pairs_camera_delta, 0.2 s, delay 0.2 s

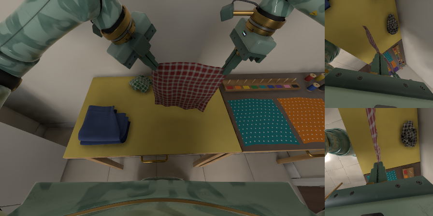R 200 -120 381, -17 52 84, 0 -85 53, 2. L -27 -129 362, 46 27 85, 59 -81 -6, 1. Base. Head 0 58. Camera 1306, 0 -53 -85

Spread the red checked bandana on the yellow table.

R: position x=+0 y=-2 z=+2 rotation rx=+0.0 ry=+0.1 rz=+0.0 grip=-1 | L: position x=+0 y=-2 z=+2 rotation rx=+0.0 ry=-0.1 rz=+0.0 grip=-1 | base forward=+0 left=+0 turn_left=+0.0
